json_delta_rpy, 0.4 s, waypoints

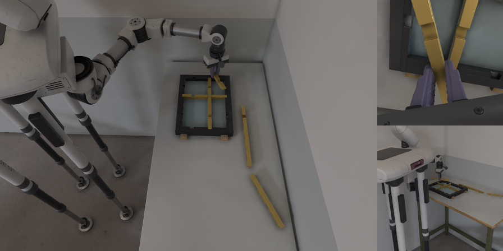R 819 67 921, -1 0 -100, -100 -9 1, 15. Base. Camera 438 -761 1789, 15 54 -82, 95 -30 -2

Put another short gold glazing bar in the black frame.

{"arm": {"position": {"x": -26.7, "y": -41.2, "z": 1.6}, "rotation": {"roll": -0.4, "pitch": -0.1, "yaw": -25.7}, "grip": 0.00}}
